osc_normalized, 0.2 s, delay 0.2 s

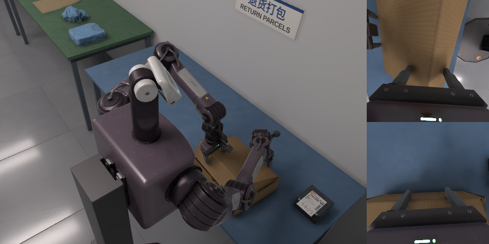R 673 -26 891, 32 -1 -95, -6 -100 -1, 88. L 440 71 989, 20 -1 -98, -98 4 -20, 82. Base. Camera -237 -498 2042, 46 55 -70, 78 -62 4

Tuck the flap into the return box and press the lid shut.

[-0.016, 0.003, 0.001, -0.001, -0.001, 0.004, -0.60, 0.008, -0.002, -0.021, 0.000, -0.013, 0.007, -0.48, 0.000, 0.000, 0.000]
